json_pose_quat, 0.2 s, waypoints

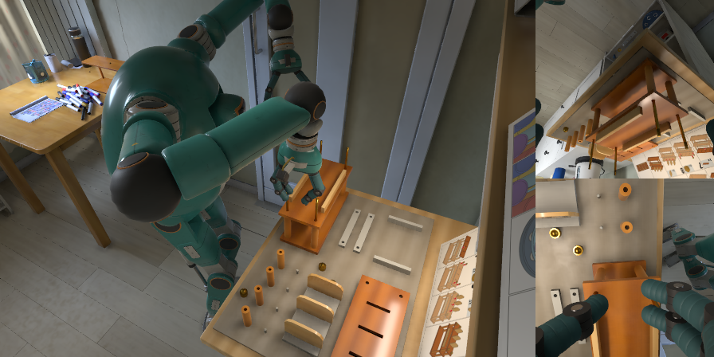R 337 -317 219, -5 5 -100, -90 43 7, 26, tips 0 -22 145, 12 21 146, -12 21 146. L 328 34 250, 12 -49 -87, 98 20 3, 126, tips 0 75 145, 12 -74 147, -12 -74 147. Base. Camera 323 -867 753, -6 75 -66, 100 4 -5
{"right": {"position": [0.337, -0.317, 0.219], "rotation": [0.011, 0.532, -0.846, -0.034], "gripper": 0.026, "thumb": [0.000, -0.022, 0.145], "index": [0.012, 0.021, 0.146], "middle": [-0.012, 0.021, 0.146]}, "left": {"position": [0.328, 0.034, 0.250], "rotation": [0.208, 0.615, 0.745, -0.154], "gripper": 0.126, "thumb": [0.000, 0.075, 0.145], "index": [0.012, -0.074, 0.147], "middle": [-0.012, -0.074, 0.147]}, "base": [0.000, 0.000, 0.000]}

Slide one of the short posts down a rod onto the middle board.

{"right": {"position": [0.319, -0.338, 0.166], "rotation": [0.012, 0.532, -0.846, -0.029]}, "left": {"rotation": [0.207, 0.615, 0.745, -0.153]}}
